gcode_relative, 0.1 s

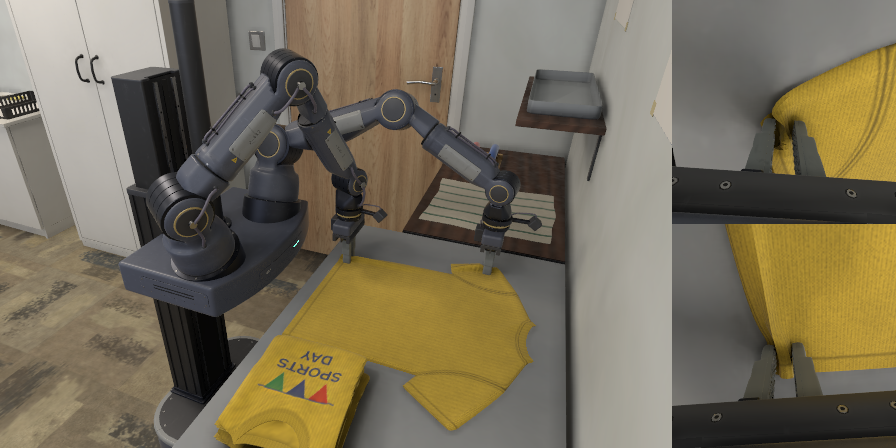R 299 127 14, 0 0 -100, 0 -100 0, 16. L 649 216 15, 0 0 -100, 0 -100 0, 16. Base. Camera 685 -854 693, -35 80 -48, 92 39 -1

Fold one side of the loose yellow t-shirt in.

T1 G91 G1 X-0.3 Y-1.2 Z0.0 A0.0 B0.0 C0.0 S13.6
T2 G91 G1 X0.3 Y-0.9 Z-0.4 A0.2 B-0.2 C-0.1 S14.4
